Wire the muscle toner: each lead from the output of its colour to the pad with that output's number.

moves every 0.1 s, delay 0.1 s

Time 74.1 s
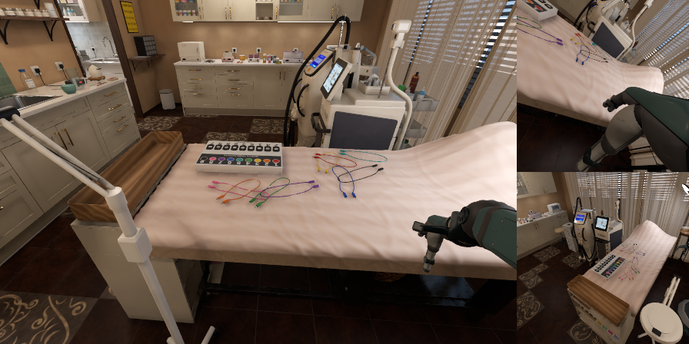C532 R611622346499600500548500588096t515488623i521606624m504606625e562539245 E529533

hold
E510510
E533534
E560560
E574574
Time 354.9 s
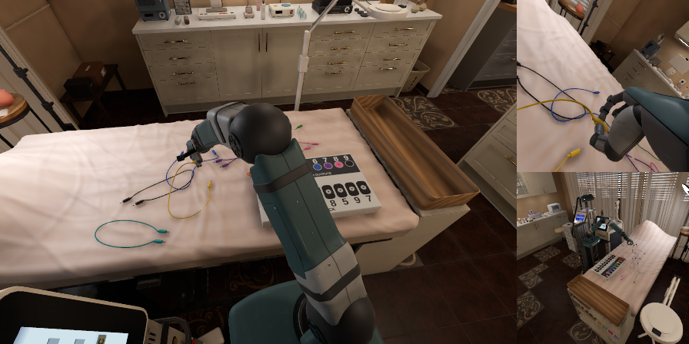C548 R443658402495600498450499586001t520534606i523554609m506545563e503559321 E488549

R513450495t500505497i498488492
R513450496501499498500
R513449498501499498500
R512449501
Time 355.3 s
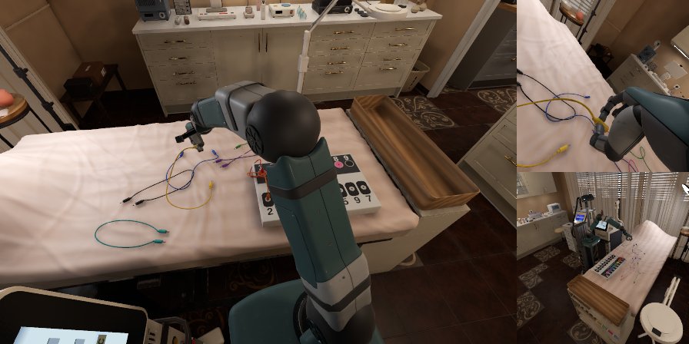C548 R449637400498600500448499585001t520534606i522554609m506545563e511548312 E488549

R510449504501500499500
R509449508
R508449511501501500500
R507450513502502501500
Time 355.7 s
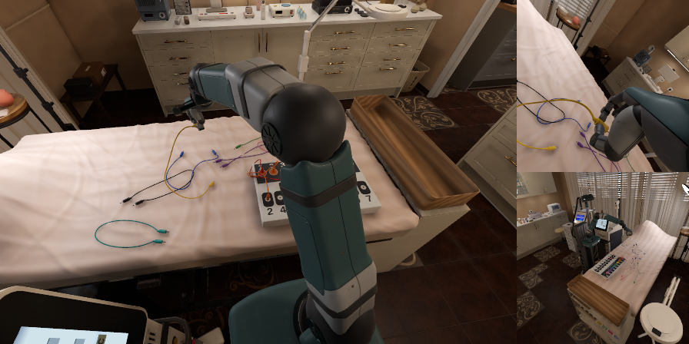C548 R453614403499600501448498585001t520534606i521554609m506545563e516543306 E488549

R506450513502502501500
R506451513502502501500
R505454512501502501500
R504457508
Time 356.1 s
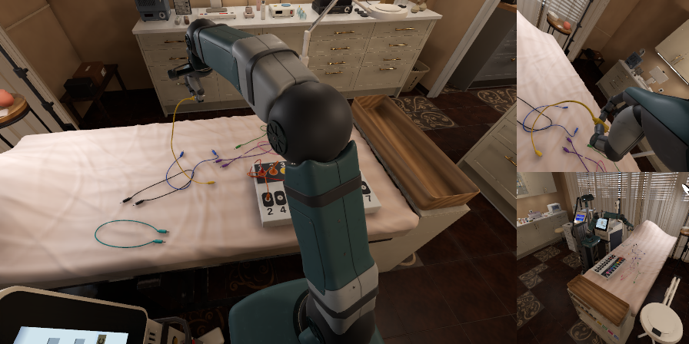C548 R456593408498600504451495587001t520534606i521554609m506545563e518542305 E488549

R502461504
R500465501
R500468500
R500469500
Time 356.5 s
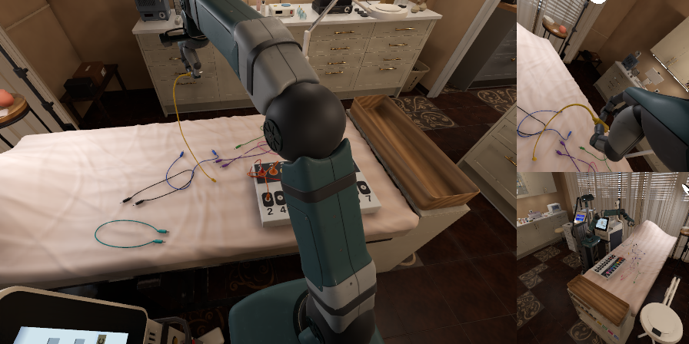C548 R456576410498600504451495587001t520534606i521554609m506545563e517544308 E488549

R500471500
R500472500
R500474500
R500484500
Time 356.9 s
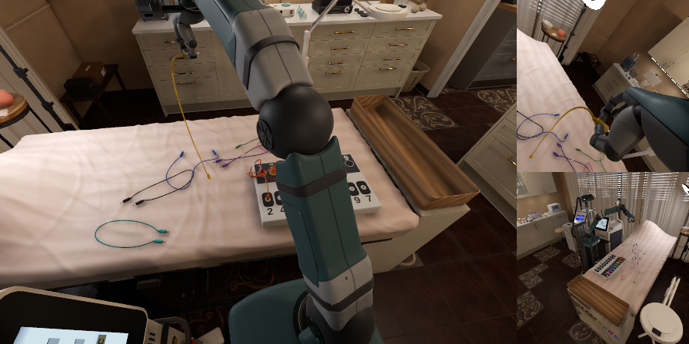C548 R456563410498600504451495587001t520534606i521554609m506545563e515547312 E488549

hold
hold
hold
hold
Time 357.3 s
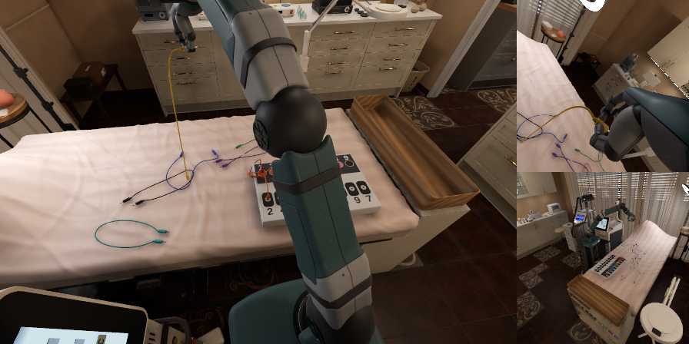C548 R456561410498600504451495587001t520534606i521554609m506545563e513549314 E488549

hold
R502498500
R504495499500501500500
R507493499
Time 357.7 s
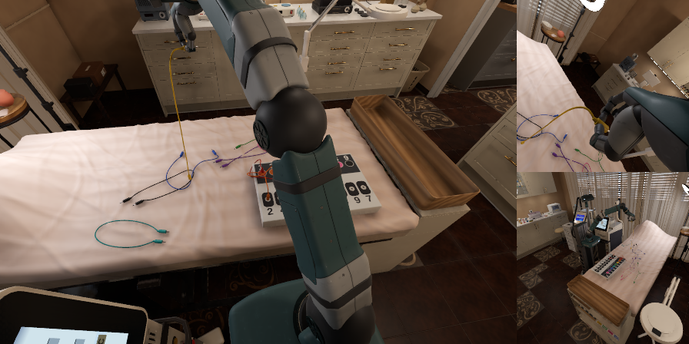C548 R457560410498600504452495587001t520534606i521554609m506545563e514549314 E488549

R509492500500502500500
R510493500499502500500
R511496500499502499500
R512498500499502499500
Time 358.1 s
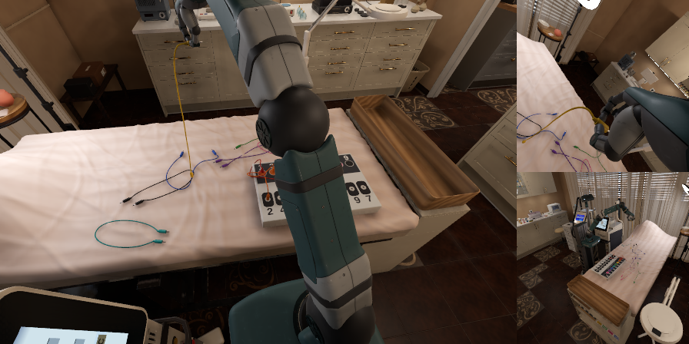C548 R460557409498600504454496589001t520534606i521554609m506545563e514549314 E488549

R512498500
R512499500499502499500
R511500500
R511501500499502500500
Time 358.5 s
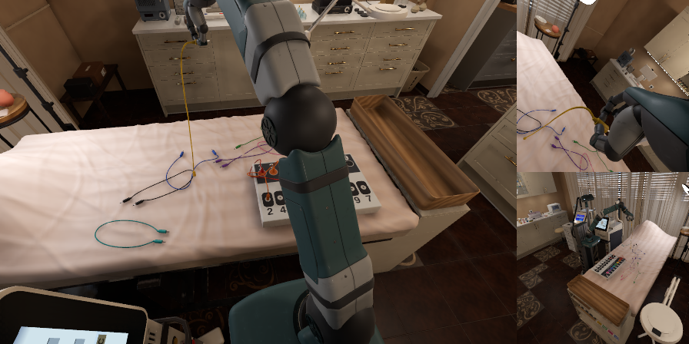C548 R465557409499600502456498590001t520534606i521554609m506545563e516548314 E488549

R512501500499502500500
R512500500499502499500
R510499500499502499500
R508499500
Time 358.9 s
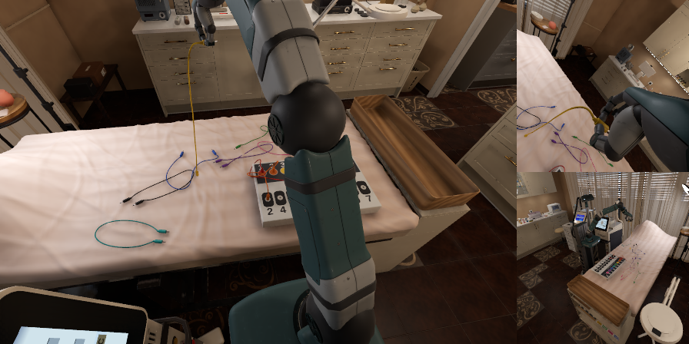C548 R470557409500600501459499591001t520534606i521554609m506545563e518546312 E488549

R506499500
hold
hold
hold
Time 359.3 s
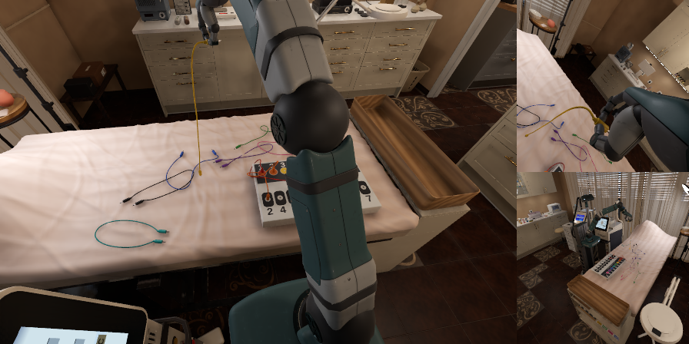C548 R472557409500600501459499591001t520534606i521554609m506545563e519546312 E488549

R500500500t500504498i500488492
hold
hold
hold
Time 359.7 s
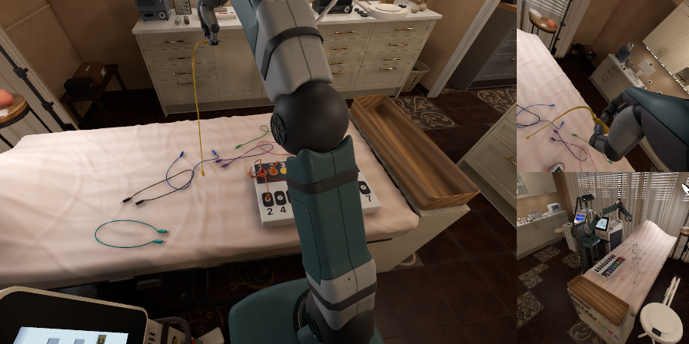C548 R472557409500600501459499591001t521533607i519554608m506545563e519546312 E488549

hold
hold
hold
Rt498505497
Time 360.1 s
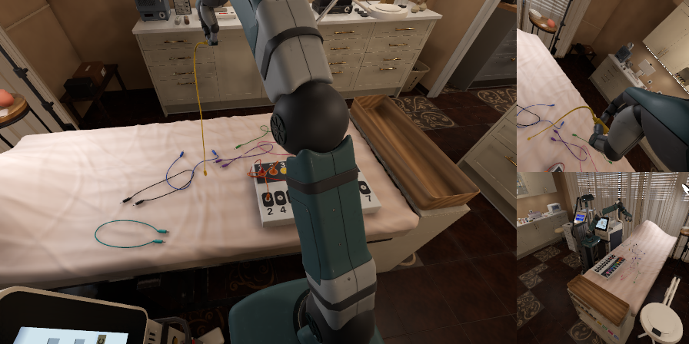C548 R472557409500600501459499591001t521533607i519554608m506545563e519546312 E488549

hold
hold
hold
hold
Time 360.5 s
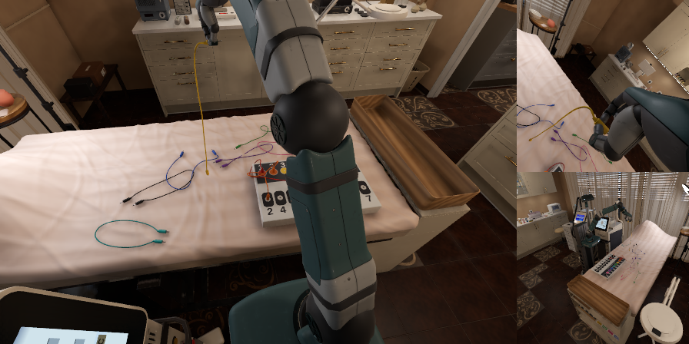C548 R472557409500600501459499591001t521533607i519554608m506545563e519546312 E488549

hold
hold
Rt497505497
hold
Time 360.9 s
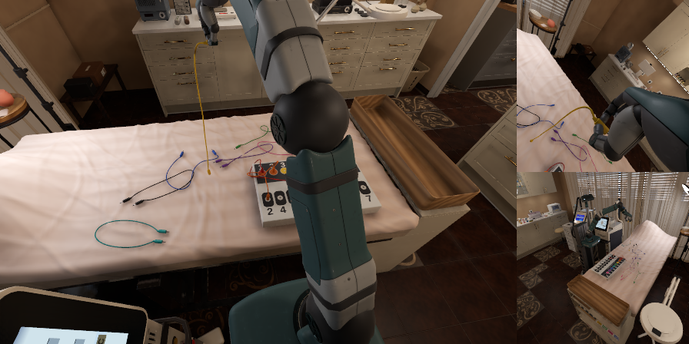C548 R472557409500600501459499591001t521533607i519554608m506545563e519546312 E488549

hold
hold
hold
hold
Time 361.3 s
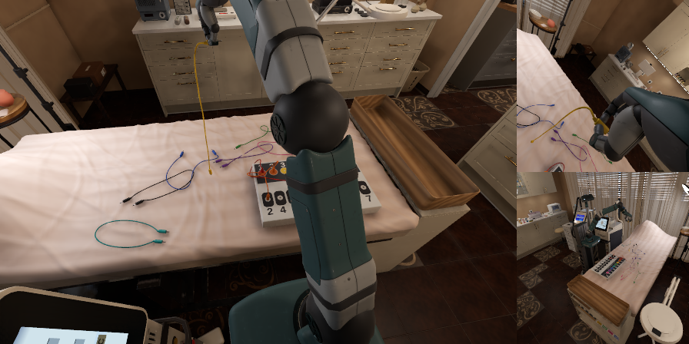C548 R472557409500600501459499591001t520533607i519554608m506545563e519546312 E488549

hold
hold
hold
Rt497505496
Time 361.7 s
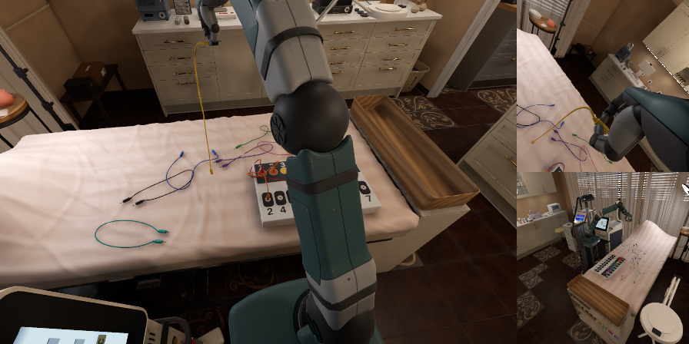C548 R472557409500600501459499591001t520533607i519554608m506545563e519546312 E488549

hold
hold
hold
hold
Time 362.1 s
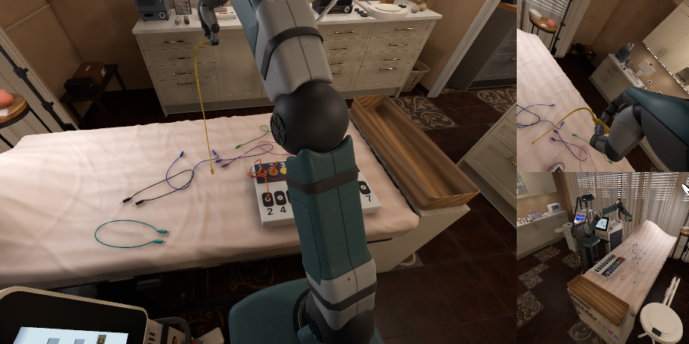C548 R472557409500600501459499591001t520533607i519554609m506545563e519546312 E488549

hold
hold
hold
Rt497504497
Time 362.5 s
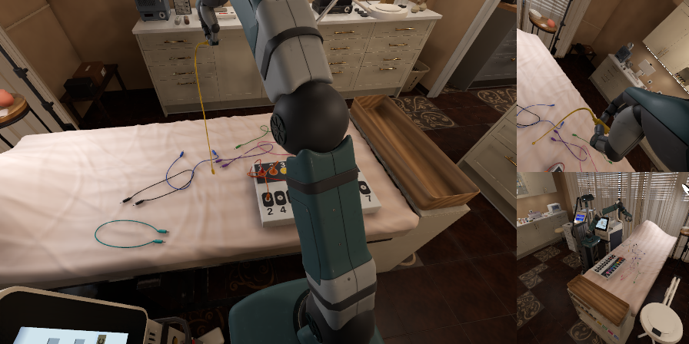C548 R472557409500600501459499591001t519533607i519554609m506545563e519546312 E488549

hold
hold
hold
hold
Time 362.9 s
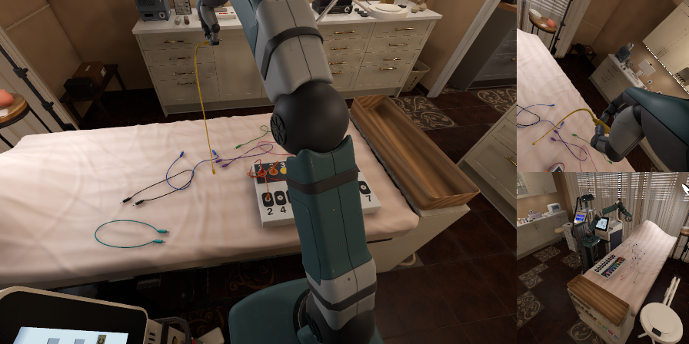C548 R472557409500600501459499591001t518533607i519554609m506545563e519546312 E488549

hold
hold
hold
hold
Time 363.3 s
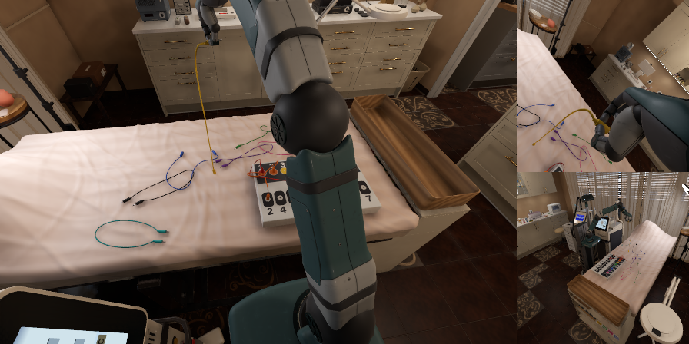C548 R472557409500600501459499591001t518533607i519554609m506545563e519546312 E488549

hold
hold
hold
hold
R494499497500499500500
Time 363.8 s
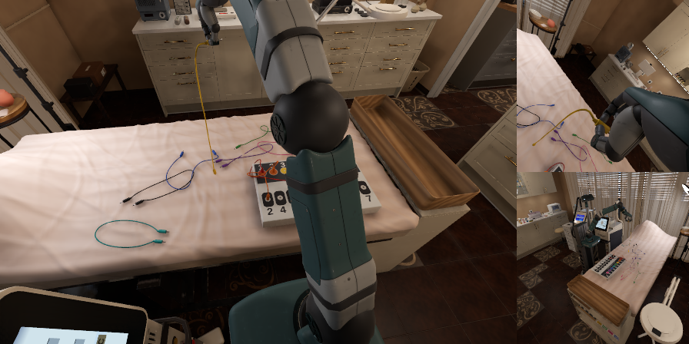C548 R472557409500600501459499591001t518533607i519554609m506545563e519546312 E488549

R487497493500498501500
R477495487501496501500
R468494482502493501500
R463496479502492501500
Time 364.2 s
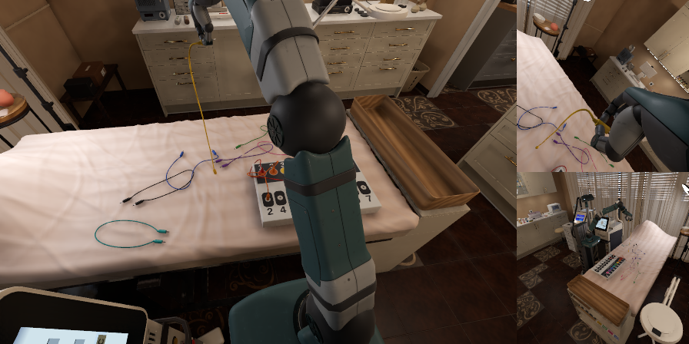C548 R467556407499600501456499590001t518533607i519554609m506545563e518545311 E488549

R461498478501492501500
R460499478501492501500
R459500478502492502500
R459502477502492502500t497504497i503488491
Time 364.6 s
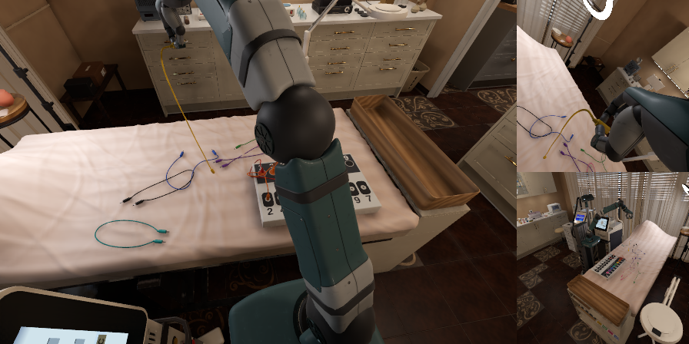C548 R451555398498600503446496584001t518533607i519554609m506545563e513545308 E488549

R460502477502492501500
R460503478501492501500
R459503478501492502500
R460502478502493502500
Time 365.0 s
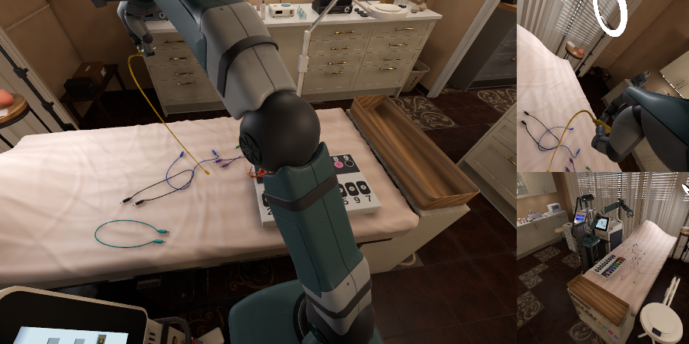C548 R431556387495600506435493576001t517534607i519554609m506545563e507546305 E488549

R464502479501493502500
R473501484501495501500
R482500490501497501500
R491500494
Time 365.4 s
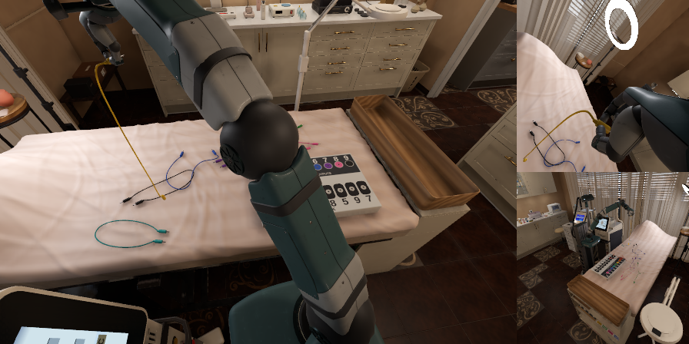C548 R418557380493599507429490569001t517534607i519554609m506545563e502548304 E488549

R497499497
R500499499500500500500
hold
hold
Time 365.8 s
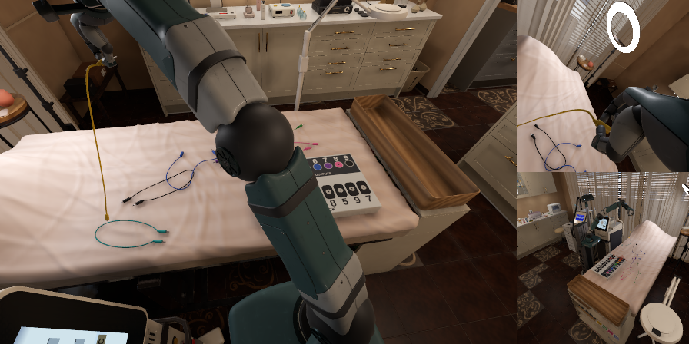C548 R417556379492599507428489569001t517534607i519554609m506545563e501548304 E488549

hold
R500501500
R501508500498500498500
R503518501497500497500
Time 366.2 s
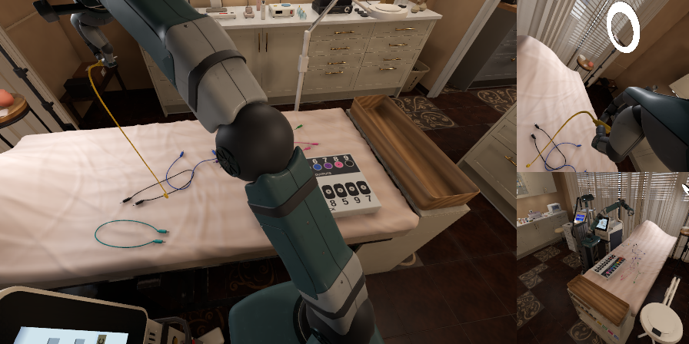C548 R417557379492599507428489569001t517534607i519554609m506545563e501548304 E488549

R507528503496501495500
R514534504495502495500
R525535508496504497500
R536533511498506498500
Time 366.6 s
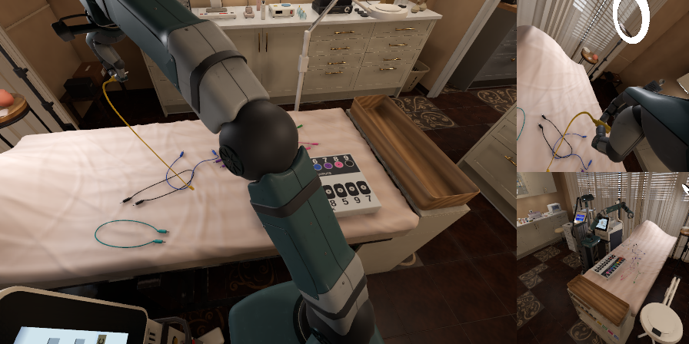C548 R420568380499600501429498570001t517534607i519554609m506545563e503547303 E488549

R543530511500507500500
R544530512500507500500
R542532512500507500500
R540535512500507500500
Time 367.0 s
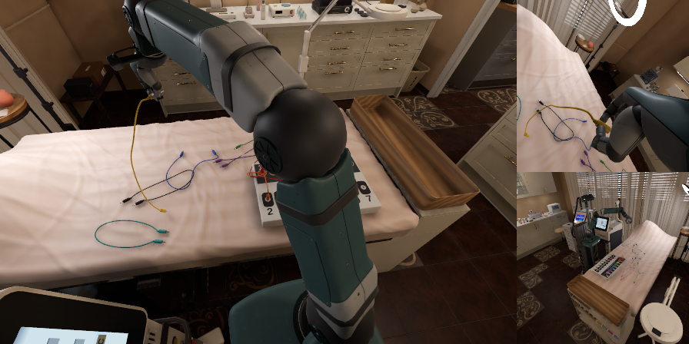C548 R437582385500600500436500577001t517534607i519554609m506545563e515540297 E488549

R536539510500506499500
R532543509500505499500
R526547508500505500500
R522549506500504500500
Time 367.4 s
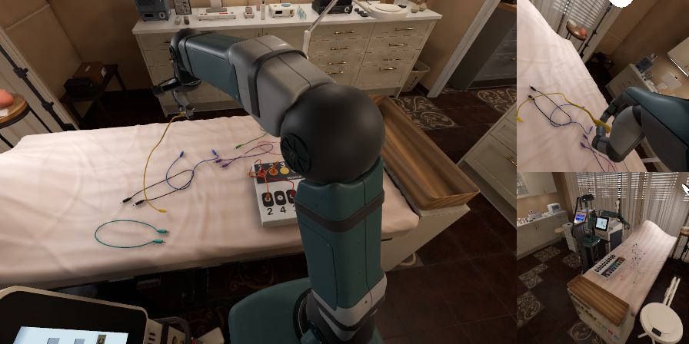C548 R453601389500600500444500583001t517534607i519554609m506545563e521537295 E488549

R518550504500503500500
R516551504500503500500
R516552504500503500500
R517550504500503500500
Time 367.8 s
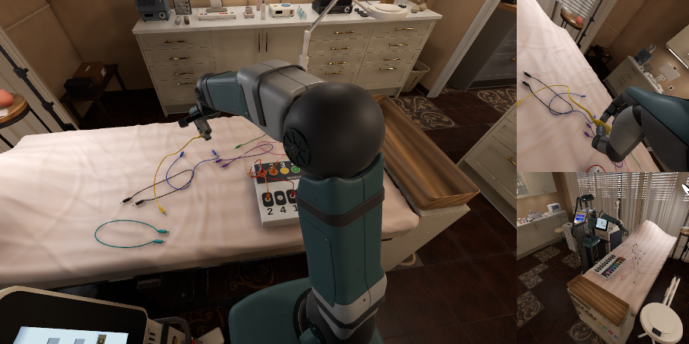C548 R460621391500600500448500586001t517534607i519554609m506545563e521538297 E488549

R519550504500503500500
R520549504500503500500
R522549505500504500500
R523548505500504500500
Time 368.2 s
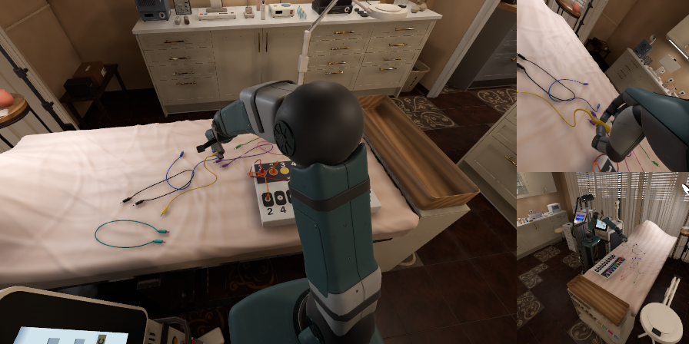C548 R467643392500600500452500588001t517534607i519554609m506545563e519541304 E488549

R523548505500504500500
R523549505500505500500
R522550505500504500500
R519549505500504500500
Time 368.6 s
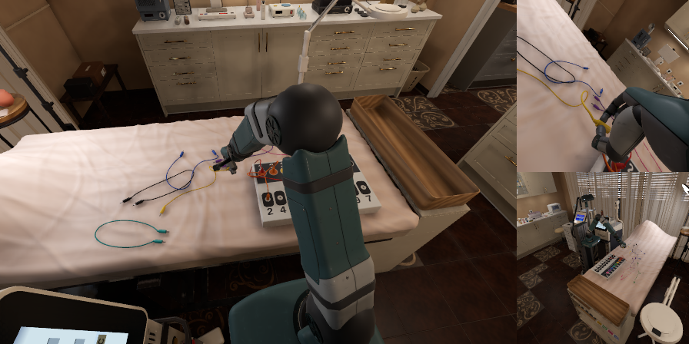C548 R477664394500600500459500591001t516534607i519554609m506545563e518548314 E488549

R515550503500503500500
R511549502500502500500
R507544501
R503537501
